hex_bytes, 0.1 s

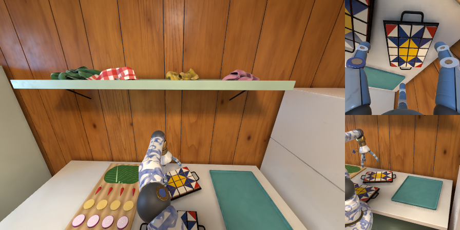R -27 586 592, 19 98 9, 10 -11 99, 142, tips 0 -82 147, 71 41 147, -71 41 147. Base. Camera 768, 0 35 94, 100 0 0

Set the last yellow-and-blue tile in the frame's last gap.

8017FD7E8800800800000800800800800800800800800800800800800
